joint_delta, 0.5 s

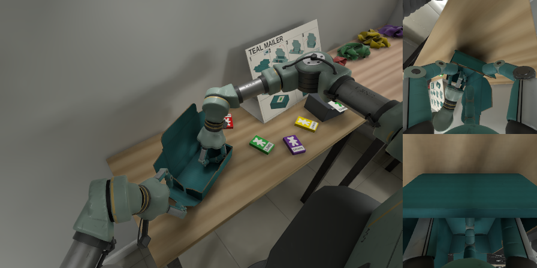R joints 88 26 -105 83 -99 76 49, 538 -86 4, -6 25 -97, -95 29 13, 4, tips 0 -10 132, 9 6 133, -9 5 133. L joints 75 49 -72 113 -113 82 106, 478 124 108, 12 -50 -86, 41 81 -42, 50, tips 0 33 134, 28 -16 134, -28 -17 134. Torso joints 364. Base. Camera 200 252 675, 49 -46 -74, -71 -70 -4

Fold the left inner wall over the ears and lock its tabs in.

R487499498489499490492509t500499501i515494507m500500500 L474542422482465480201501t500500500i501499500m500500500 B500500500
